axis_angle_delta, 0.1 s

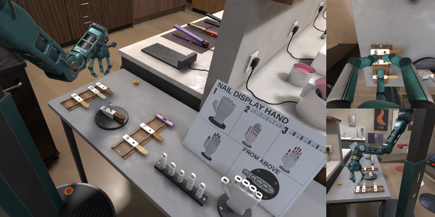R 76 521 100, 0 0 -100, 48 -88 0, 27, tips 0 -14 152, 12 7 152, -32 19 153. Base. Camera 495 -368 701, -8 75 -66, 98 17 8

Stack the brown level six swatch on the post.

position: 0.1 0.1 -3.2; gripper: 2.7; thumb: 0.0 0.1 0.0; index: 0.0 0.0 0.0; middle: 0.0 0.1 0.0
base: 0.0 0.0 0.0
